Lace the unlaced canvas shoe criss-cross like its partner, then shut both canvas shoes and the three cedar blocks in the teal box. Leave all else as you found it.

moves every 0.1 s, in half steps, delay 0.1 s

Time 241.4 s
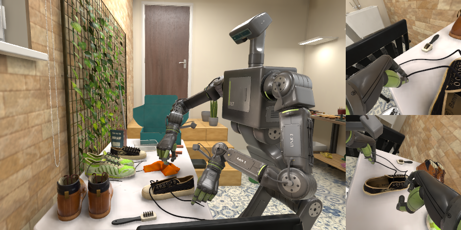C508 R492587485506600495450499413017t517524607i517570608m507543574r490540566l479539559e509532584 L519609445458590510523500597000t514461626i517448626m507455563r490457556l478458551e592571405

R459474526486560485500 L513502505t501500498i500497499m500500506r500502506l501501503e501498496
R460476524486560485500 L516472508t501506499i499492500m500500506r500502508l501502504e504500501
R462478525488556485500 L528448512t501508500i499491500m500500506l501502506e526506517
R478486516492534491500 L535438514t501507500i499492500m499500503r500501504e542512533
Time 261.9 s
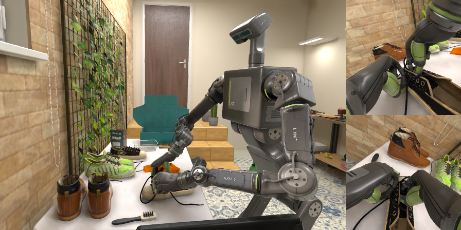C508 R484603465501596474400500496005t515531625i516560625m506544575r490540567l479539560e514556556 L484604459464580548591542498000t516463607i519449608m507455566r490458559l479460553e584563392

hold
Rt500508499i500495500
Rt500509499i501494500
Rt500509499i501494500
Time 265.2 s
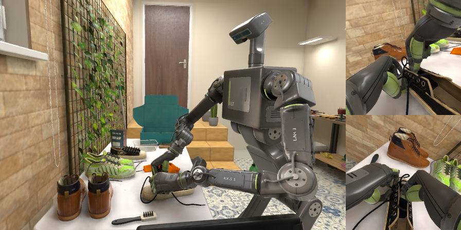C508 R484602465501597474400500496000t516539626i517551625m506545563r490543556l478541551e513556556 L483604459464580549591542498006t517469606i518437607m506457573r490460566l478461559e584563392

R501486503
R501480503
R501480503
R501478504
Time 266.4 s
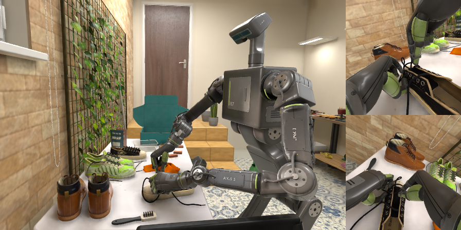C508 R483593468501597474400500496000t516540626i517552626m506545563r490543556l478542551e511552559 L483604459464580549591542498007t517469606i518437608m506457574r490460566l478461560e584563392

Rt501524491i504479491
R501494504 L506490494
R497490509500498500500 L515476480
R493486515502496501500 L525460488490516499500t500507502i499493500
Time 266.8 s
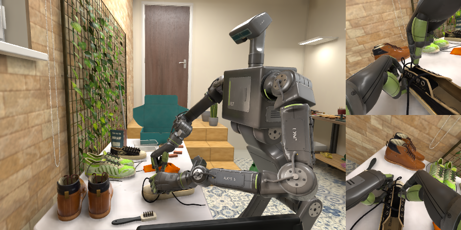C508 R483593468501597474400500496000t516540626i517551625m506545563r490543556l478542551e511552559 L484604458464580549591542498007t517469606i518437608m506457574r490460566l478461560e585563391

R493486515 L534450518472542495500e441420425
R491488514500496500500 L540448543455566491500t500506501e404400434
R490488516500496500500 L549450561444580491500t500502499e389402460
R492486518500496500500 L560464565439588498500e390412488
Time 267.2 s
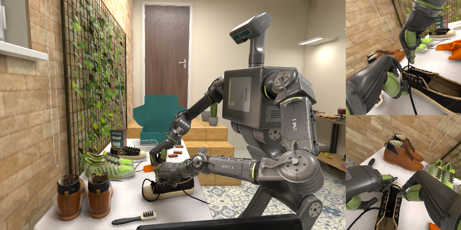C508 R481590471502597475400500493000t516540626i517551625m506545563r490543556l478542551e510550562 L491595460479589540587536467017t517475608i517431608m506457574r490460566l478461560e575548379

R494486517t501521492i503482492r499500499 L574490563438592508500t500500499
R496486511500498500500t500516495i502487495m500500499 L573514552444586515500
Rt500514496i502489496 L560528540455570514500
Rm500501500l501500501 L539536528469546511500
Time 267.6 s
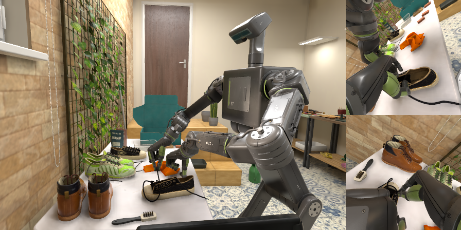C508 R479588474503597475400500491000t516540626i517551626m506545563r490543556l478542550e509548565 L505593471488599506545511411017t517476607i517430608m506457574r490460566l478461560e555534379

Rm500500501r500500501 L518542517485522506500
R502498501 L505536510
Ri501487495 L502518505
Rt500514495
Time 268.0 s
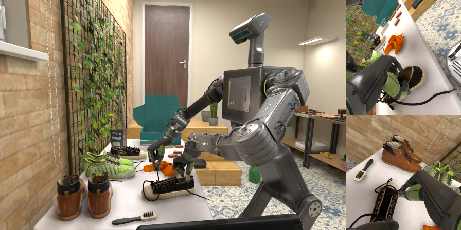C508 R479588474503597475400501491000t516541626i518552626m506545563r490543557l478542551e509548565 L510601475483598495525500403017t517476607i517431607m506457574r490460566l478461560e549535384

Rr500500499
Ri502486495
Rt500513496i502488496
Li500499502
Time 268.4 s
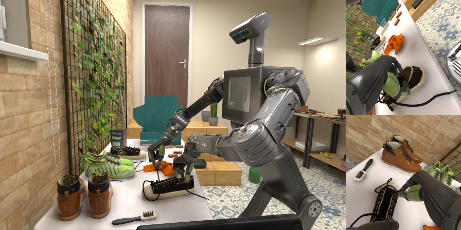C508 R479588474503597475400500491000t515540626i517551626m506545563r490543556l478542551e509548565 L510602475483598496525500403017t517476606i517431607m506457574r490460566l478461560e549535385

R498486512504498501500 Li500498502
R492472523508498503500
R490466528510500501500 Li499498502
R490466530510500501500
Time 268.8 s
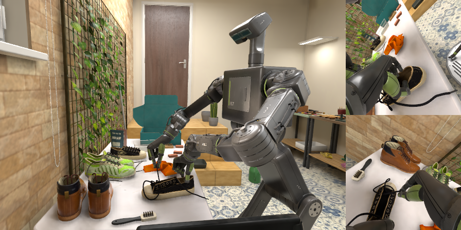C508 R478585477502597478400500490000t515539626i517551625m506545563r490543556l478542551e508546567 L510601475483598496525500403017t517476606i517431607m506457574r490460566l478461560e549535385

R490466530510498501500
R490464530510498501500 Li499497502
R492466531510500501500
R492466529510500501500
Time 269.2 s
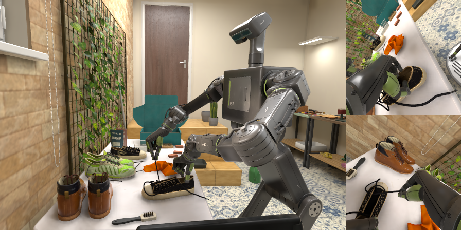C508 R476578484501599485401500490000t515539626i517551625m506545563r490543556l478542551e506541570 L510601475483598496525500403017t517476607i517431607m506457574r490460566l478461560e549535385

R490466528510500501500e487470514
R490464528508498501500e489470515
R490466530510498501500e491474514 Li499497502
R490466528510500501500
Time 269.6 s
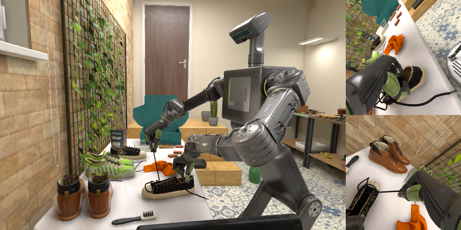C508 R473571490501600492401500489000t515539626i517551625m506545563r490543556l478542551e504536573 L510601475483598496525500403017t517476607i517431607m506457574r490460566l478461560e549535385

R490466528510500501500
R492468529508500501500 Li499496503
R495478520506500500500
hold
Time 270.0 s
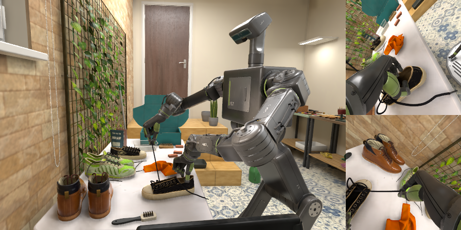C508 R471564497500600499401500489000t515539626i517551625m506545563r490543556l478542551e503531575 L510601475483598496525500403017t517476607i517431607m506457574r490460566l478461560e549535385

Li499496502
hold
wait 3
R501498498
hold
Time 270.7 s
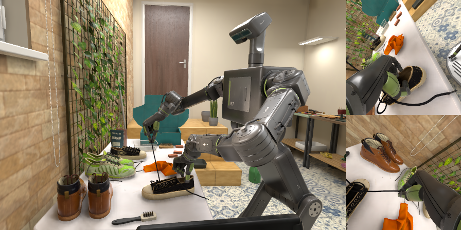C508 R471563498500600500401500489000t515539626i517551625m506545563r490543556l478542551e502530576 L510601475483598496525500403017t517476607i517431607m506457574r490460566l478461560e549535384

hold
hold
R499488510
R495478520
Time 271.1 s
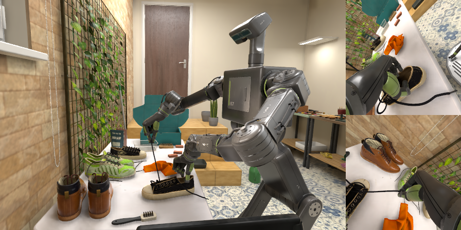C508 R471563498500600500401500489000t516539626i517551625m506545563r490543556l478542551e502530575 L510601475483598496525500403017t517476607i517431607m506457574r490460566l478461560e549535384

R494474523 Li499496503
R495474521
R493474521
R493474521
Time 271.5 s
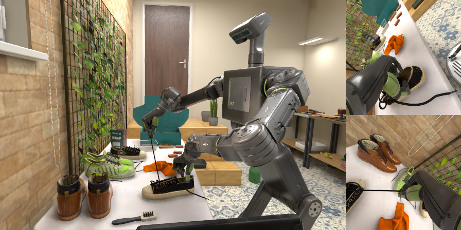C508 R469558502500600500401500489000t516539626i517551625m506545563r490543556l478542551e503527579 L510601475483598496525500403017t517476607i517431608m506457574r490460566l478461560e549535384

R495476521
R494476523
R492474523
R494476519
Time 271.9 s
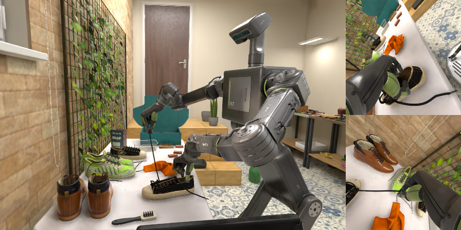C508 R467553507500600500401500489000t516539626i517551625m506545563r490543556l478542551e504524583 L510601475483598496525501403017t517476607i517431608m506457574r490460566l478461560e549535384

R498486512
R501494504
hold
Li499495502
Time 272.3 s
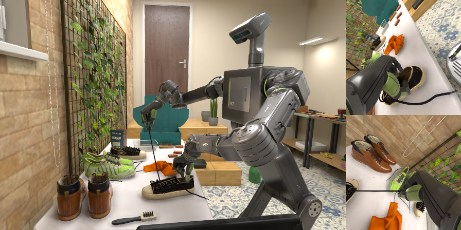C508 R466551509500600500401500489000t516539626i517551625m506545563r490543556l478542551e505522585 L510601475483598496525500403017t517476607i517431608m506457574r490460566l478461560e549535384

hold
hold
R501492504 Li499496502
R498486512
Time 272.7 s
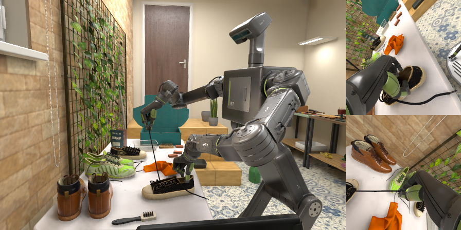C508 R466551509500600500401500489000t516539626i517551625m506545563r490543556l478542551e505522585 L510601475483598496525500403018t517476607i517430608m506457574r490460566l478461560e549535384

R497482516
R497484514
R500490506
hold
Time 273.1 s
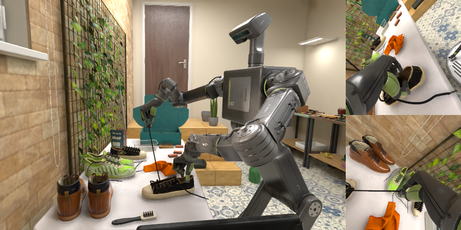C508 R465548512500600500401500489000t516539626i517551625m506545563r490543556l478542551e506520587 L510601475483598496525500403018t517476607i517430608m506457574r490460566l478461560e549535384

hold
hold
hold
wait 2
R501528471500520500500
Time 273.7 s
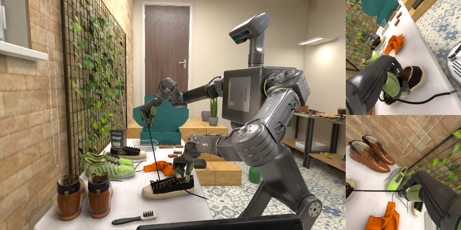C508 R465548512500600500401500489000t516539626i517551625m506545563r490543556l478542551e506520588 L510601475483598496525500403018t517476607i517430608m506457574r490460566l478461560e549535384

R504562440500542500500e461546415
R505576424500550500500t500515495i502488495
R504574425499550502500t500516495i502487495 Li499497503
R507576430499550502500
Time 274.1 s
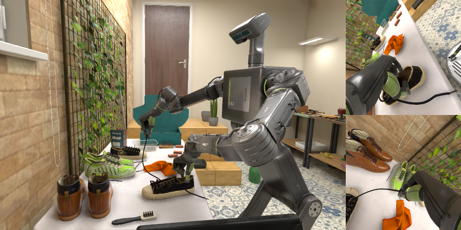C508 R466561500500600500402501518000t515540626i517551626m506545563r490543556l478542551e500528573 L510601475483598496525500403018t517476607i517430607m506457574r490460566l478461560e549535384

R510574440500550500500t501517494i503485494e496548401 L503500499t500495500i500503502
R513574473500548500500t501518494i503484493m500500499e498522438 L506478489i501505500
R520574511500546500500t501520493i503482492e498502482 L512456479499500497500i501506500
R525572544500544500500t500521492i501480491e502498513 L524454474503504484500i501505499
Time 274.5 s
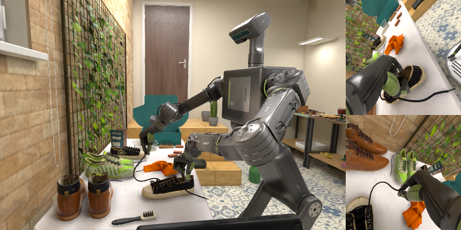C508 R468577491500600500414500552000t517541626i520551626m506545563r490543556l478542551e498538554 L511598473483598496525500403012t517472607i517433609m506457574r490460566l478461560e550534384

R532572562500540500500t499519493i500482492e511508529 L539470471507510468500
R541570558498530499500e522522535 L546490471509514461500t500499500
R553570550498518499500t500513496i502487495l500500499 L548510472509514461500t500501499i500501499
R562570540500508500500t500512496i501488496 L545530473508512465500t500499499i500504498m500500499r500499499l501500499
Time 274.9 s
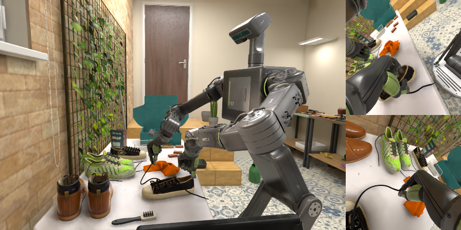C508 R475593503500600500431500572000t516541626i518552626m506545562r490543556l478542551e501540559 L519594467505600500517500401009t517470607i518437608m506457574r490460566l478461560e550525378

R566570535m500500501l500499500 L543548474505510466500t501498500i500501500m500500501l501500500
R566566529t500513496 L539558477505510468500t500498500i500502500m501500500
R559554524r500500501l500500501e527522520 L536554483505510474500i500499501m500500501
R537532515t500509497i501493497m500500503r500499502l501500501 L523534489503506484500
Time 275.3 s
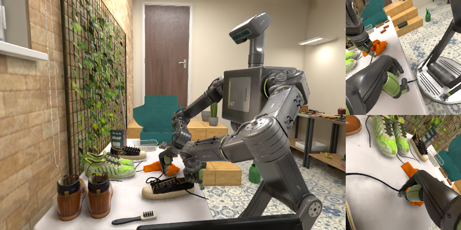C508 R489608510500600500432500573000t515540626i517551626m506545563r490543556l478541551e509547565 L529605461530595503509500400006t517469606i518439608m507457574r490459566l479461559e553530378

Rt500499498i500502499m500499507r500498506l501499503 Lr500500501
Rt500492499i499509500m500499509l501498507
Rt500491499i499510500m500499508l500499504
R502498501t500492499i499509500m500500502r500500502
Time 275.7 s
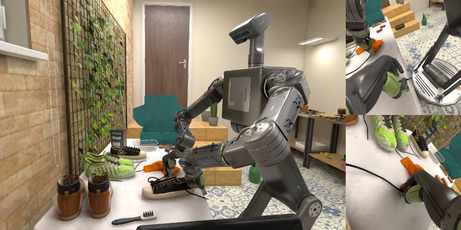C508 R492611511500600500432500573000t515537625i516556625m506544571r490541562l479540556e511549567 L531608460534594503508500400006t517469606i518438608m506457574r490460566l479461559e554533379

Rt500497500i499503500m500500502r500500502l500500502
hold
R504494501r500500502
R516472503r500500502l501500501
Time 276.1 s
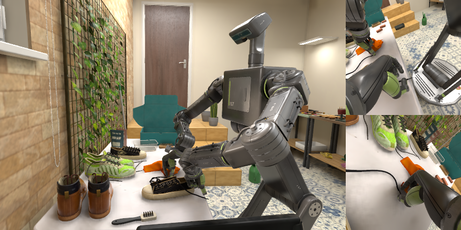C508 R492611511500600500432500573005t515532624i515562625m507543574r490541564l478539558e511549567 L531608460534594503508500400006t517469606i518438608m506457574r490460566l479461560e554533379

R530446504498500499500l501500501e470462502
R537436508e436422491
R534440512e432410483
R522462510503502499500e458442486
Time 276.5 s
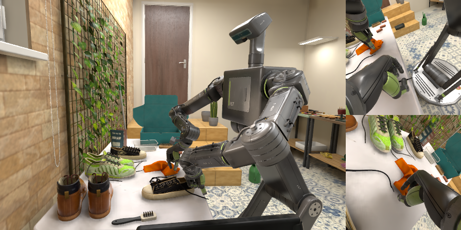C508 R498600512500600499432500573005t515532625i515561625m507543574r490541565l479539559e504541567 L531608460534594503508500400006t517469606i518438608m506457574r490460566l479461560e554533379

L502498501
hold
R502498501
R501496498500496500500 L502502501
R494490492497480503500 L499516496
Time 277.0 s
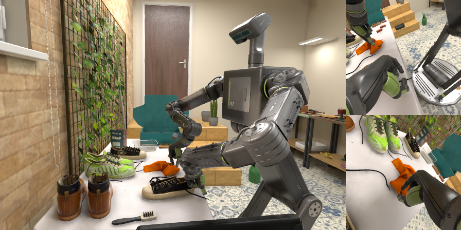C508 R500597513500600500432500574005t515532625i515561625m507543574r490541565l479539559e499534565 L531608460534594503508500400006t517469606i518438608m506457574r490460566l479461560e554533379

R488484485492462504500 L498530493
R485480482492452504500 L498534495e496512511
R484478480492450504500 L499530497
R483478482492452504500e494458530 L501524498
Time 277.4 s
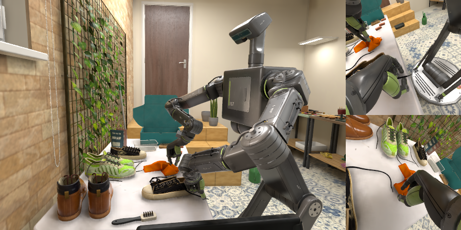C508 R497595510499600496417501555005t515532625i515561625m507543574r490541565l479539559e498529568 L530613459534594503507500400006t517469606i518438608m506457574r490460566l479461560e554535381

R485480482490452503500e499458534 L501520496
R486480480490452503500e504460537 L500510487
R486478480492452504500e507460542 L500506475t500500501
R484478480490452503500e513462542 L500506468
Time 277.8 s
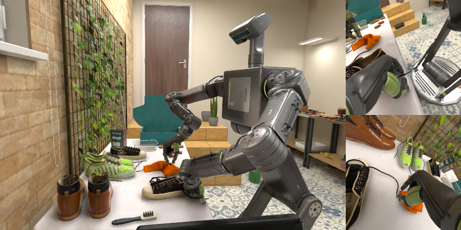C508 R493591505499599489402501522005t515532625i515561625m507543574r490541565l479539559e498520575 L530617459534594503507501400006t518468605i518438608m506457574r490460566l479461560e554537381

R482480479490452499500e516460546 L498504468
R481480481491452497500e517460542 L491504471t499502502
R481480481491450497500e519462538 L485504476t499503502i499499501
R484480480490450499500e515462530 L479504480
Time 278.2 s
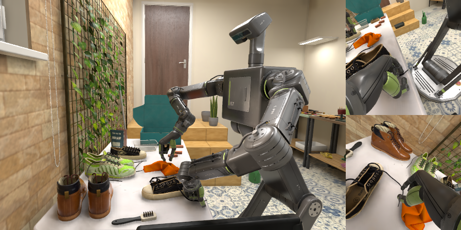C508 R489586501504599483401502486005t515532625i515561625m507543574r490541565l479539559e501512584 L529617453534594503507501400005t518467606i518438607m506457574r490460566l479461560e556536380

R482480479490452499500e510464520 L479502482
R482480479491452497500 L484494490t498503502
R484480480492456497500 L494484498
R490484486494472500500 L499474502
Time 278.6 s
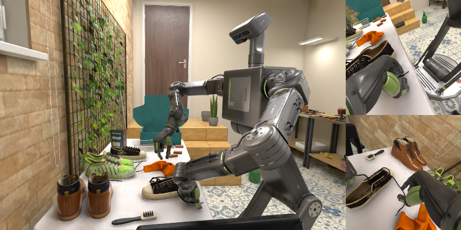C508 R485583497513597480413501451005t515532625i515561625m507543574r490541565l479539559e503504589 L524617450534594503507500400007t518469607i518437608m506457574r490460566l479461560e555536380

L501474503t500499499i500500499
L503482503
R504498499500500500500 Lt501499499
hold
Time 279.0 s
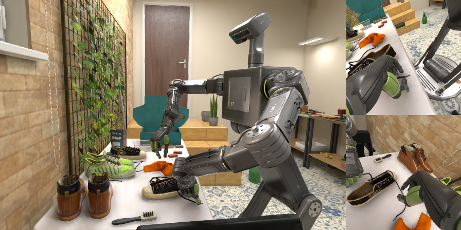C508 R484581495515597479420500440005t515532625i515561625m507543574r490541565l479539559e503501589 L524612451534594503508500400008t517470607i518437608m506457574r490460566l479461560e555534379

hold
hold
hold
Re502506505
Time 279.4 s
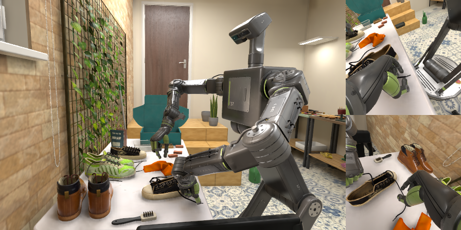C508 R484581495515597479420500440005t515532625i515561625m507543574r490541565l479539559e503501589 L524612451534594503508500400008t517469607i518437608m506457574r490460566l479461560e555534379

Re508524507
Re516538516
Re518544515
Re517540512
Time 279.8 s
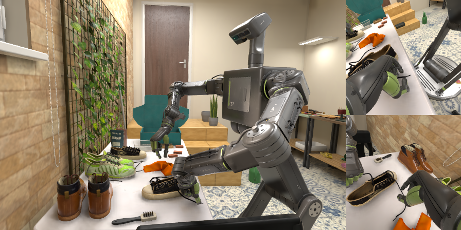C508 R484581495516597479420500440005t515532625i515561625m507543574r490541565l479539559e505506591 L524612451534594503508500400008t517469607i518437608m506457574r490460566l479461560e555534379

Re518540510
R501496498e518542508
Re517540506
Re517538506
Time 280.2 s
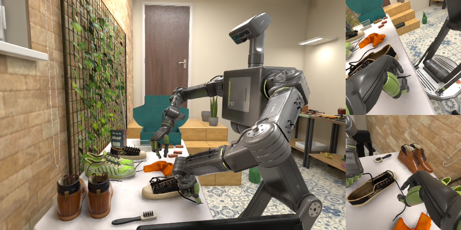C508 R484581495516597479420500440005t515532625i515561625m507543574r490541565l479539559e509514593 L524612451534594503508500400008t517469607i518437608m506457574r490460566l479461560e555533379

Re520540505
Re520542503
R503498499e521542501
Re522542499
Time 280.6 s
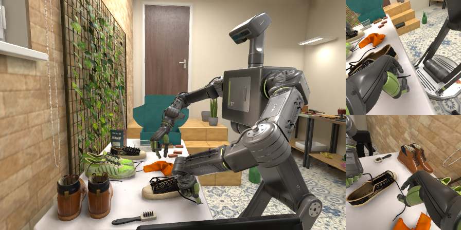C508 R484581495516597479420500441005t515532625i515561625m507543574r490541565l479539559e513523594 L524612451534594503508500400008t517469607i518437608m506457574r490460566l479461560e555534379

Re522544497
R501498498e523546495
Re523544493
hold
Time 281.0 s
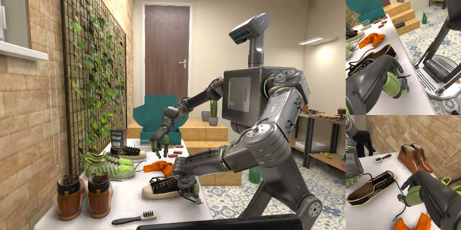C508 R484581495516596479420501441005t515532625i515561625m507543574r490541565l479539559e518532593 L524612451534594503508500400008t517469607i518437608m506457574r490460566l479461560e555534379

hold
hold
L480500508502520526500
L459502514502538549500
